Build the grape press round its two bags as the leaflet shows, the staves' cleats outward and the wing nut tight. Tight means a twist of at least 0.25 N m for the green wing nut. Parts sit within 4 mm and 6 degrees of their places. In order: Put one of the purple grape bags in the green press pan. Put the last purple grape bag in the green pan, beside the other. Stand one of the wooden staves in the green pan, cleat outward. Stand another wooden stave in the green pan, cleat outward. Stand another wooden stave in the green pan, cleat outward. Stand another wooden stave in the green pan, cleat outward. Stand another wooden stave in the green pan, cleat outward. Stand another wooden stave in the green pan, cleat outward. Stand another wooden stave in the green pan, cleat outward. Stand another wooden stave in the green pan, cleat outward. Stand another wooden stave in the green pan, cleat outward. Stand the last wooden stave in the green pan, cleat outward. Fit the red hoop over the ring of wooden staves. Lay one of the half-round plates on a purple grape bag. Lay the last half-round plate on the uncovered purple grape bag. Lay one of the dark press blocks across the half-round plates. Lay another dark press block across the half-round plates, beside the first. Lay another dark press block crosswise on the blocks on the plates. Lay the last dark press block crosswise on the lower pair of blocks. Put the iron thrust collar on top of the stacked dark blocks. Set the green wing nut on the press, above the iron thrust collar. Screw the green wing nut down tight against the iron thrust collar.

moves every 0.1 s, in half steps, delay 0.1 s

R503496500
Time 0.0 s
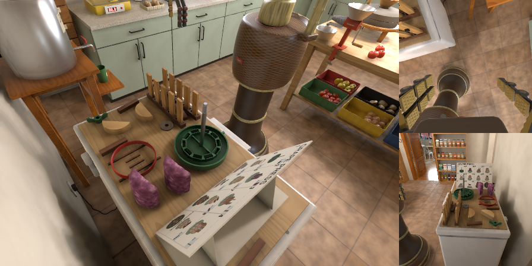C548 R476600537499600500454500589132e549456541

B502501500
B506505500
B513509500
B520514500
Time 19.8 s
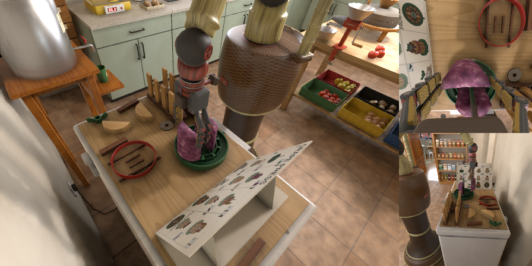C548 R501622366499600499434500575106e537474424

R527510556
R514506526
R506500511
hold
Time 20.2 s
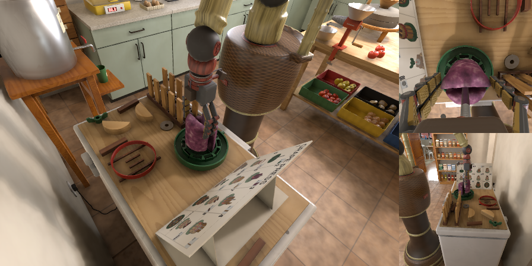C548 R506625376500600501435499576106e539471429

hold
hold
Re494498492
R502494504
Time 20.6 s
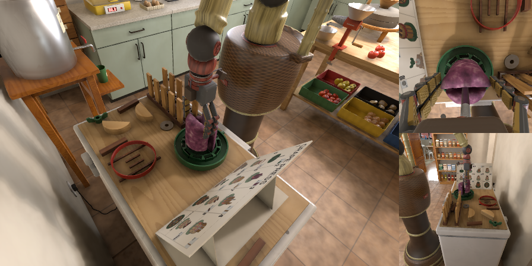C548 R506625376500600501435499576106e539471429

R502494504
hold
hold
R512502505497498500500
R519512506
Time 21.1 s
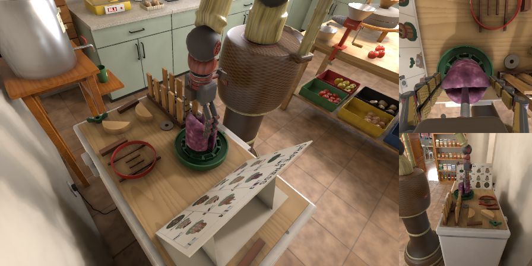C548 R506625376500600501435499576106e539471429

R517522508500498500500
R507522504
R500524503
R499524504500500500513
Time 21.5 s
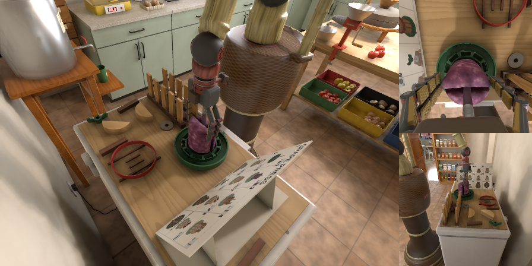C548 R509629377500600500434500575106e539473427

R499514504
hold
hold
hold
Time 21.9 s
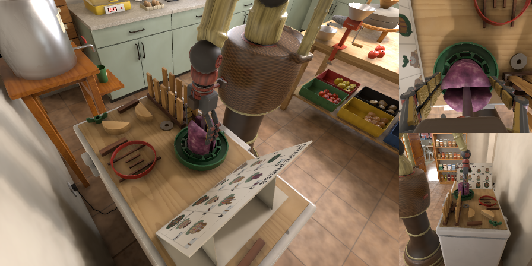C548 R508633376500600501434500575110e538475425

hold
hold
hold
hold
